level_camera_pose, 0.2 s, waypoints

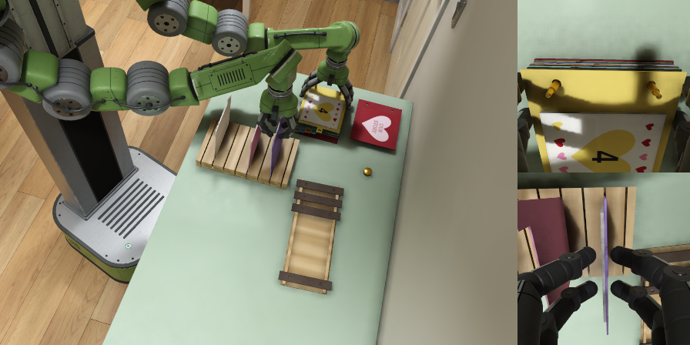R 109 1056 779, 5 100 -1, 96 -5 -27, 12, tips 19 -14 147, 18 14 146, -18 14 147, -18 -14 147. L 281 1188 1009, 0 100 1, 96 0 -29, 126, tips 18 75 146, 18 -76 146, -18 -75 145, -18 75 146. Base. Camera 1219, 5 85 52, 100 -6 0
R527764445505600499596495473012t500500500i500500500m500500500r500500500 L570797502500600501596500471126t500500500i500500500m500500500r500500500 B500500500

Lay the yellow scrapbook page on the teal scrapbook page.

R527764445506600499596494473012t500501500i500499500m500499499 Lt500502499i500498499
